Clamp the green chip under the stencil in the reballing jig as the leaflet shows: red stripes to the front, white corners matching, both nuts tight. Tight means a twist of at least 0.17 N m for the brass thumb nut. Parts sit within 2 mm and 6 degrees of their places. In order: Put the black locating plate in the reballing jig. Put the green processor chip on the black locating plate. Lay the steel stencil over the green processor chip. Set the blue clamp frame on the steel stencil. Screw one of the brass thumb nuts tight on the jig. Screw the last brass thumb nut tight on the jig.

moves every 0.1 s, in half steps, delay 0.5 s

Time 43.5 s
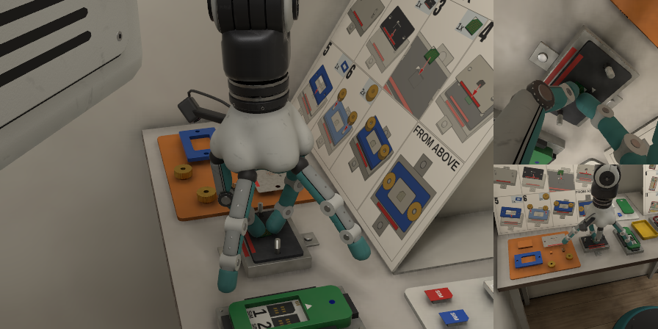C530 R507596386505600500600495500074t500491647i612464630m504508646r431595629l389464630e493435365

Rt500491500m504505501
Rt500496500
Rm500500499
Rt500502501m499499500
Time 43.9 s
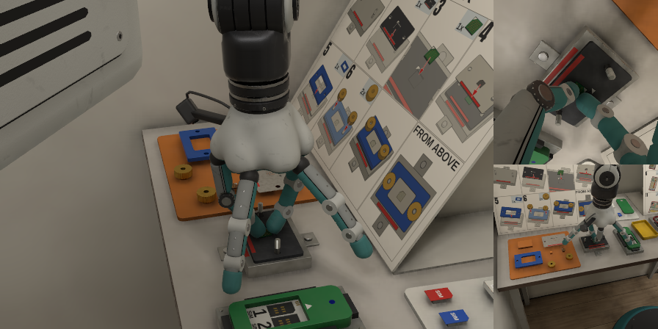C530 R507596386505600500600495501074t500491647i612464630m504508646r431595629l389464630e493435365

hold
Rt500504500
Rt500504500
Rt500504499
hold
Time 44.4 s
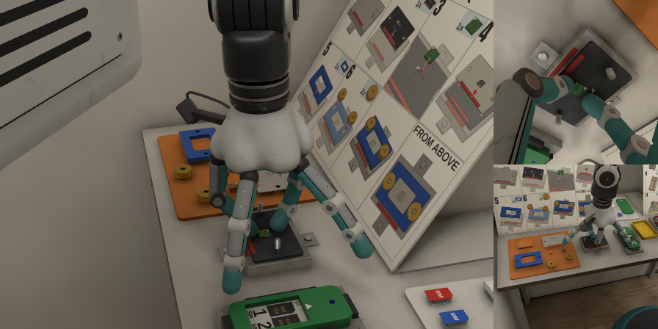C530 R507596386505600500600495501083t500483647i612464630m508512646r431595629l389464630e493435365

Rt500499500
Rt500497500m501500500
hold
R499500497
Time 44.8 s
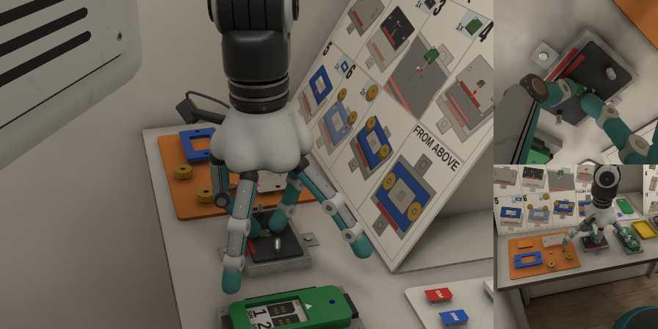C530 R507596386505600500600495501079t500488647i612464630m507511647r431595629l389464630e493435365

hold
hold
Rt500498501
hold
R501500498500496500500t500497502
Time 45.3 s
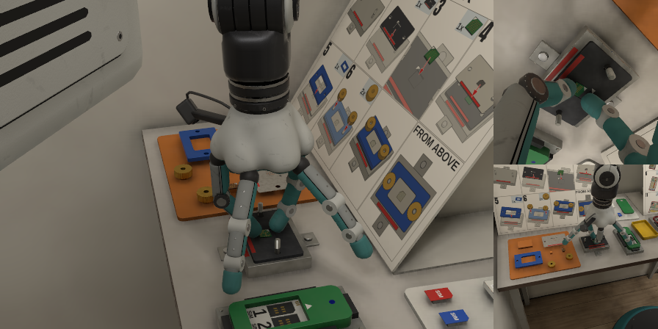C530 R507596386505600500600495501080t500486646i612464630m508511647r431595629l389464630e493435365

R503498502500482500500
R504498505500470500500t500496502
R504500505500470500500
R503502502500476500500
R503502502t500499500
R503502499502496501500t500501499
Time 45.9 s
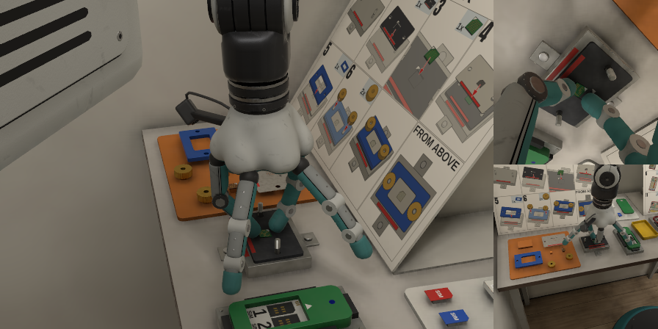C530 R507596386505600500600495504081t500486647i612464630m508511647r431595629l389464630e493435365

R504502500t500502498
Rt500503498
R504500498t500503499
R504498498t500501501m500501500
